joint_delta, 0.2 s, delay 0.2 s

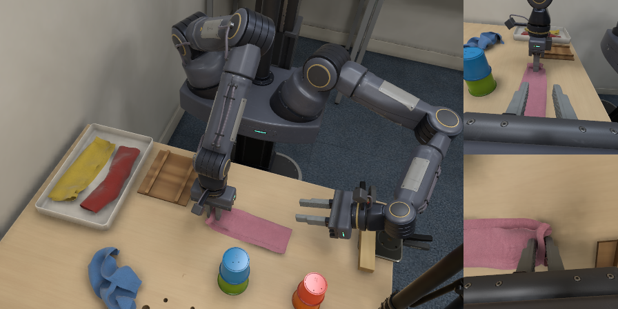R joints -54 73 -47 89 44 45 -4, 474 15 14, 0 5 -100, 0 -100 -5, 15. L joints 73 77 79 86 -25 75 -91, 460 241 134, 0 -94 -34, -100 0 0, 36. Torso joints 446. Base. Camera 1049 193 988, -63 -16 -76, -31 95 6

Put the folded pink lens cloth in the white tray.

R504500506498503499498493 B500500500
